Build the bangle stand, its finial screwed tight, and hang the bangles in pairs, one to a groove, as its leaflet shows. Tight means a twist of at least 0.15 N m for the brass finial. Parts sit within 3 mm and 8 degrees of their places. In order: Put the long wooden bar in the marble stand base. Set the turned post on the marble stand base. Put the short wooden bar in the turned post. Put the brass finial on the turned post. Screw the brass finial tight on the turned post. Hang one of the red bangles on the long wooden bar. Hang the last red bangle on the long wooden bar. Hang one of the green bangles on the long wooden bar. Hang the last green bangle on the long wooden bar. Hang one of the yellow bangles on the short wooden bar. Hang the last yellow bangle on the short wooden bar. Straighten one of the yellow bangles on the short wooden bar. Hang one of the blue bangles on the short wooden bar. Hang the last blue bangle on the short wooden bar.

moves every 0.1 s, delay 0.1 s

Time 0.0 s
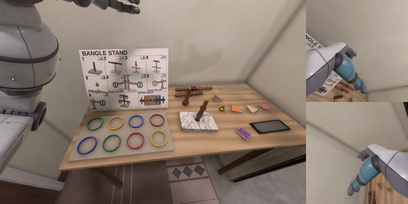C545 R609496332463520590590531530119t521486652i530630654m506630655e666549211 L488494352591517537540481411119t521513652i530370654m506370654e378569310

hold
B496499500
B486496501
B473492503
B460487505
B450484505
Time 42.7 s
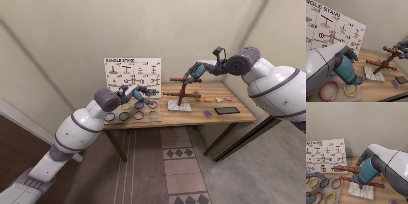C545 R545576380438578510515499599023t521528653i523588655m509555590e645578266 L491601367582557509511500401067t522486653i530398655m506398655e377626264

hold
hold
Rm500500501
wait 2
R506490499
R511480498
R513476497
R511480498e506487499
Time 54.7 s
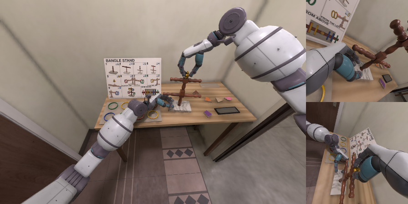C545 R544567380500600500409500541017t522539653i533575655m509576654e630563293 L528623377594534493498488401030t522467653i534417655m509417655e406639269

R500505500 L500503500
R500504500
R500503500
hold
hold
L500503500
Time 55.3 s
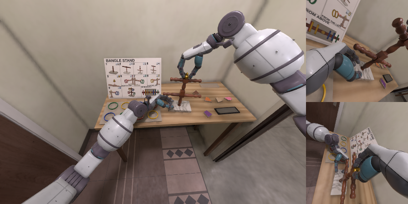C545 R544568380500600500409500541017t522539653i533576655m509576654e630564292 L528624377594534494498488401030t522467653i534417655m509417654e407639268

L500505500
L500505500499500500500
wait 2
R501501501t500505499i500497500m500497499 Lm499499500
R501500501500502500500t501500500i500499500m500499500
R500500501500511500500t500501500i500500499m500499500
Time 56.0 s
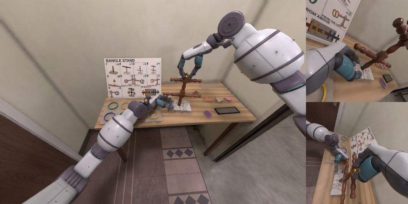C545 R544568380500600500409500541017t522539653i533576655m509576655e630564292 L528624377594534494498488401030t522467653i534417655m510417654e407639268

R500501500500521500500t500501500i500500499m500499500
R500501500500530500500e512495489 L500504500m499499501
R500501500500536500500
R499500500500538500500
R499500500501538499500t501502499m500499499 Lm499498501
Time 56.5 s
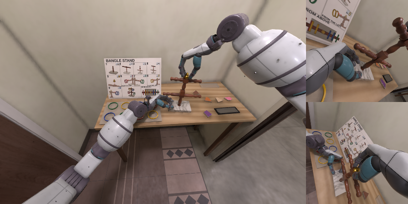C545 R544569380500600500435500576019t521537654i534576654m509577655e634562288 L527624377594534494498488401030t522467653i534417655m509417654e406639268

R499500501501538499500i499499501
R499500501501538500500t501503499 Lm498498501
R499500501500537499500m500498499
R499500501500537499500e481494520
R498500501500538499500i500498499e480487522
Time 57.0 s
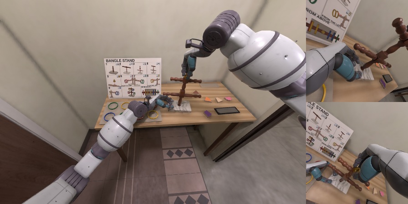C545 R544569380499600500500500600019t521538653i533576655m509577655e631561292 L528624377594534494498488401030t522467653i534417655m509417654e406639268

R498500501500538498500t501503500e482470523
R499500501500538498500m499498499e484456522
R500499501500538498500t502504499e484450520 Lm499498501
R500499501499534499500t502504499m500497499e484448517
R499499501499529499500e484441513
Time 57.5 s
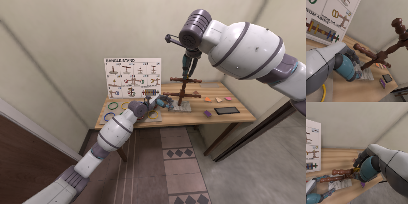C545 R544569380499600501566500575018t521538653i533576655m509577654e622545303 L528624377594534494498488401030t522467653i534417655m509417654e407639268

R500499501499528499500i499497499e482437510
R501499501500532499500e475436510 Lm500497501e500500499
R500499501500536499500e469441510
R500499502499538499500e464448510
R500499502499538500500t500505500m500498500e464457509
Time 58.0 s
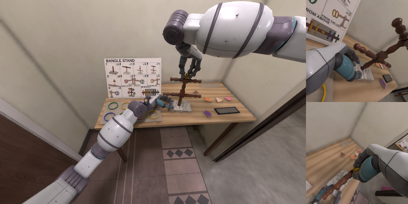C545 R544569380500600501597500525018t522538653i533576655m509576654e611513309 L528625377594534494498488401030t522467653i534417655m509417654e407639268

R500499502499538500500t500505499e465466508
R500499501500536500500i500497499e470476507
R500499501500532500500e477484505
R500499501499524500500t501503499i500499499m499499499e480486504
R500500501499513500500t501499499i499503499m499503499e487488501
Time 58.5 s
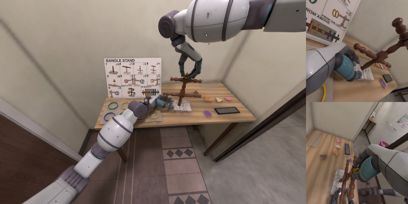C545 R544569380500600501591501458018t522538653i533576655m509577655e595497312 L528624377594534494498488401030t522467653i534417655m509417654e407639268

Rt501497499i499506499m499506499 Lm499497502
Rt501496499i500506499m500506499e496495500
Rt500496500i501505500
Rt499497501i501502501m501501501
Rt499499501
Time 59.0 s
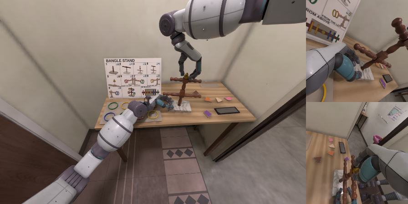C545 R544568381500600501585500448028t522534652i533582653m508583654e591493312 L527624377594534494498488401030t522467653i534417655m509417655e407639268

Lm498497501
hold
hold
Lm499496501
hold
hold
R500501502
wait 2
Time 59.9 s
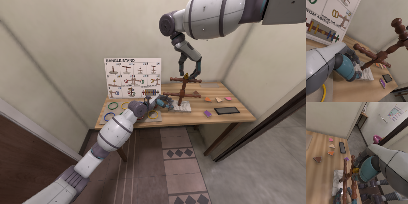C545 R544569381500600500585500448029t522533653i534583655m509583655e591493312 L528624377594534494498488401030t522467653i534417655m509417655e407639268

R500501502500485500500e497483494 Lm500496501
R500500502500469500500e502476488
R499498501500458500500
R500500500500451500500
R501500500500449500500
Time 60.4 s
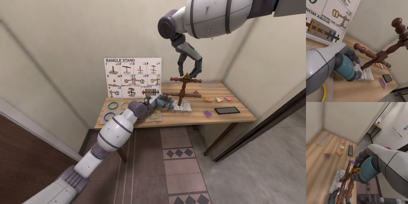C545 R544568381500600500599500484029t522533653i534583655m509583655e594486308 L528624377594534494498488401030t522467653i534417655m509416654e407639268

R501500500500448501500 Lm499497501
R501500500501448501500
R501500500501448501500
R501500500501448501500
R501500500500449502500e550520467
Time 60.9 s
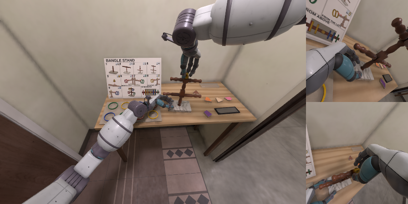C545 R544568381501600499569500573029t522533653i534583655m509583655e616488296 L528624377594534494498488401030t522467653i534417655m509416654e407639268

R502500500500452502500
R501500501501455502500e535519473 Lm499497502
R501501501501459502500
R501500502500463502500
R502501502500465502500
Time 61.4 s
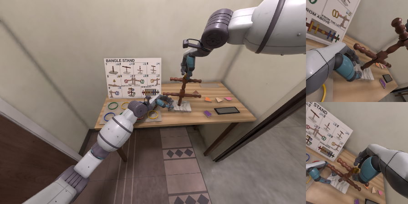C545 R544569381502600500488500599029t521533653i534583655m509583655e635498282 L527624377594534494498488401030t522467653i534417655m509417655e406639268

R502501502500466502500e512519494
R502500502500466502500
R501500502499467502500e505531506
R500501502499466501500t500504500i500497500m500496500
R501502502499465501500t500505500i500495500m500494500 Lm499497501
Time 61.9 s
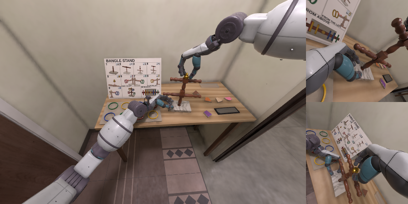C544 R544568381501600501431500572029t521533653i534583655m509583655e641510281 L527624377594534494498488401030t522467653i534417655m509417655e407639269

R500500502499472501500t500505500
R500500501499486501500t500501500i500499500m500499500
R500500501499504501500t500506498i499498499m500497498 Lm499496501
R501501500500520500500t501511497i499495499m499495498e506487489
R501500500500530500500t500507498i499497499m499497498 Le498499501
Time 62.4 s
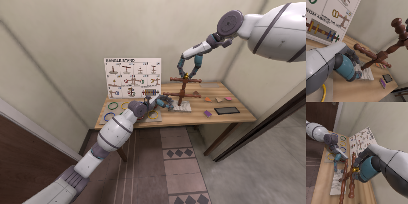C545 R544569381500600500411500545020t522538653i534579654m509577655e639518285 L528624377594534494498488401030t522467653i534417655m509417655e407639268

R500499500500533500500t501508498i500496499m500497499
R499500501501534500500t502509498i499495499m500496499
R499500501501534500500t502511497i499494498
R499500500501534500500t502512497i499494498m500495498e495490502
R499501501500535499500i499493498e494503509
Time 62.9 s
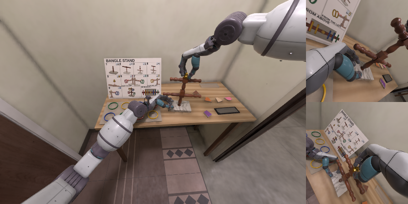C545 R544569381500600500452500587017t521540653i533578654m509575654e640507280 L528624377594534494498488401030t522467653i534417655m509416654e406639269

R499500501500538499500t502510497
R499500502501541499500t502509498i499494499m500496499
R499500502501544499500e473484524
R499500501500545499500m500497499
R499500501500546498500t501508498i499496499e461483531
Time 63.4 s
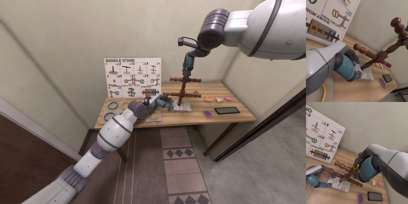C545 R544569381499600500523500597016t521540653i534578655m509575654e633504287 L527624377594534494498488401030t522467653i534417655m509417654e406639269

R499501502500547498500t501506499i499497499m500498500
R498500502499546498500t501505499m500499500e457490531
R499501502499546498500t501504499i500497499e454485528
R499501502499546498500t502504499i500498499e451476523
R499500501499546498500t502503499m500500499e449470518
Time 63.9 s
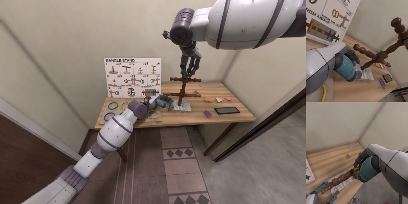C545 R544569381499600501589501546017t521539653i533578655m509575654e613497302 L528624377594534494498488401030t522467653i534417655m509417654e406639269

R499500501499546498500e452477516 Lm500497502
R500500502499546499500t501504499m500499499e457484514
R500500502499541499500t502507498i499496499m499497499e464489511
R500499502499534499500e471491508 Lm499497501
R500500501499521500500t501503500i500498500m500499500
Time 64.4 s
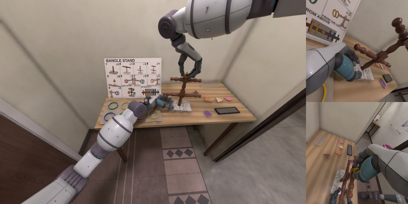C545 R544569381500600501594501465018t521539653i534578654m509576654e591487310 L528624377594534494498488401030t522467653i534417655m510417655e406639269

R500500501499508500500t500499500i500501500m501501500
Lm499496501
Rt500498500i500501500m500502500
Ri500501500m500502500
Rt500497500i500503500m500503500
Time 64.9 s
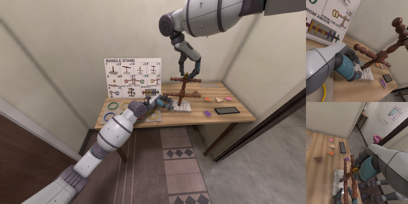C545 R544569381500600500585500448020t521538653i534579655m509577654e587486311 L527625377594534494498488401030t522467653i534417655m509417655e406639269

Rt500497500m500503500
hold
hold
Lm498496501
hold
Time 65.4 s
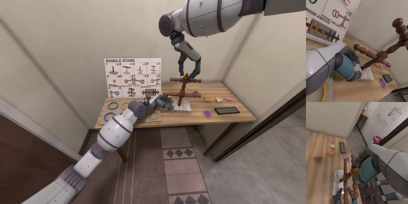C545 R544569381500600500585500448027t521534653i534582655m509580654e587486311 L528624377594534494498488401030t522467653i534417655m509416654e406639269

Ri500499500
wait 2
R500501501500485500500e503493495
R500501501500469500500 Lm499497501
R500499500500458500500
R501499500500452501500m500501500e528487480 Lm500497502
R501501500500449501500i500501500
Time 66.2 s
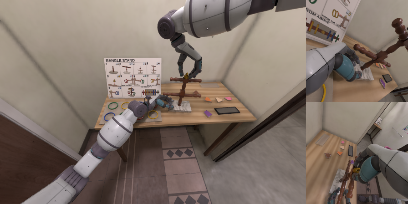C545 R544569381501600500599499485026t521534653i534581655m509580654e591483308 L528624377594534494498488401030t522467653i534417655m509416654e406639269

R500501500501448501500m500502500e549509478
R500500500501448501500e560527478
R502501500501448501500t501499500
R503502500501448501500 Lm499497501
R501500500500449501500
